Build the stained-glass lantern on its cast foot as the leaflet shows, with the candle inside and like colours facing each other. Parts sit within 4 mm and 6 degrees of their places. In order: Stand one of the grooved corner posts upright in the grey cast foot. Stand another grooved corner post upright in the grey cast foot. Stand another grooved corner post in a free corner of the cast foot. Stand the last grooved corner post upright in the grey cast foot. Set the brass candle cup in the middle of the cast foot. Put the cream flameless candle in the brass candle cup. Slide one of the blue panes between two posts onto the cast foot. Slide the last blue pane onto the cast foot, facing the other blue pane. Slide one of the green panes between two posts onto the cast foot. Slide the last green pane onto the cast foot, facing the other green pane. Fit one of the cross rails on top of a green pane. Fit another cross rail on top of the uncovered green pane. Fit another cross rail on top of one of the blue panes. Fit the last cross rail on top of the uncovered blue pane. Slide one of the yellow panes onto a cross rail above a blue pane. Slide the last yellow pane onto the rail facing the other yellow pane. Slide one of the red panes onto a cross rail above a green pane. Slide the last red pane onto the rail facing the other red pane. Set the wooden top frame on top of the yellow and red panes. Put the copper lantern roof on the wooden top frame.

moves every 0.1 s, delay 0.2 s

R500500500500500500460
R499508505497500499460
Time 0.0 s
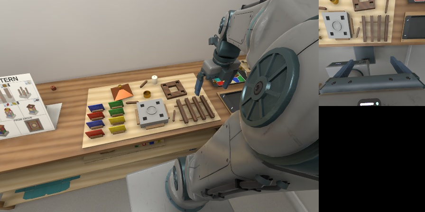C552 R551599348500600500596500529110e532519265

R498520512493501498460
R496533520489501497460
R495540525486501497470
R495543526485501496500
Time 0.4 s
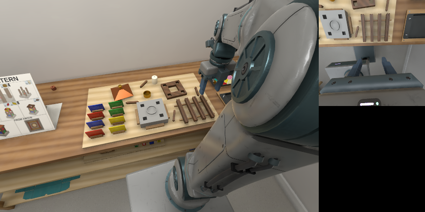C552 R550608354502599490596501528029e531519276

R495544527485502496500
R494544527485501496500
R494544527485501496500
R494544527485501496500
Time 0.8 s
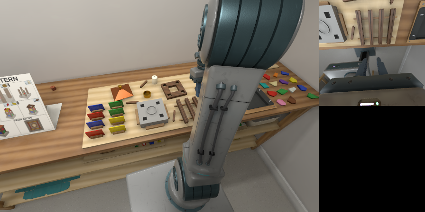C552 R548623363507595471597501526029e527524306

R495543527485502496500
R495542527485502496500
R495542527485501496500
R495538524487501496500
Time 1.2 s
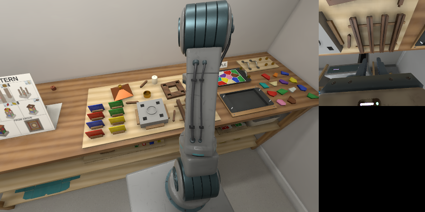C552 R546641374511586451597501524029e524539333

R496531519490501497500
R497519512494501498500
R499509506497500499500
hold
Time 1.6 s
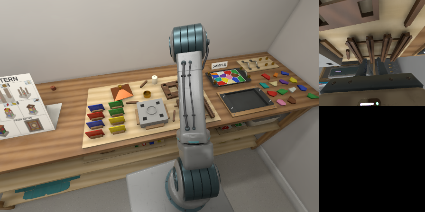C552 R544654382514577438597500522029e522555350

hold
hold
hold
R502509491
R503519483
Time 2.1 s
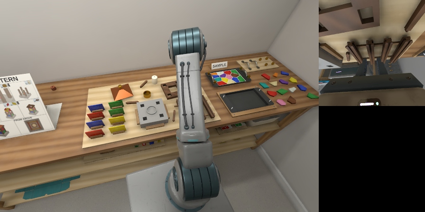C552 R544654383514577437597500523029e521556350

R504525479
R504522482
R503515488
R502508494
